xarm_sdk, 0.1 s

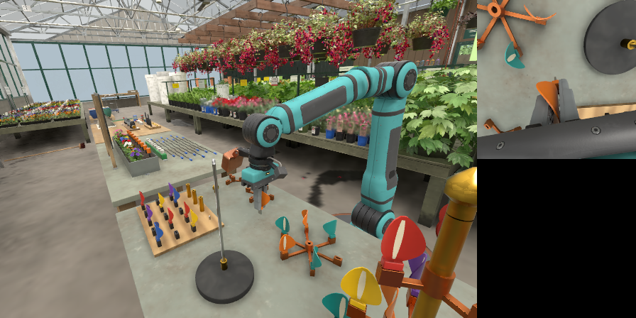R 592 -273 152, 4 -2 -100, 98 -18 5, 9. Base. Camera 1072 18 509, -75 -56 -35, -58 81 -5
arm.set_servo_cartesian([591.8, -273.0, 152.1, 177.3, 0.5, 79.5])
arm.set_gripper_position(70)
base.move(0.0, 0.0, 0.0)

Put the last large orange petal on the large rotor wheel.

arm.set_servo_cartesian([575.8, -204.1, 151.9, 177.0, 0.1, 81.7])
arm.set_gripper_position(0)
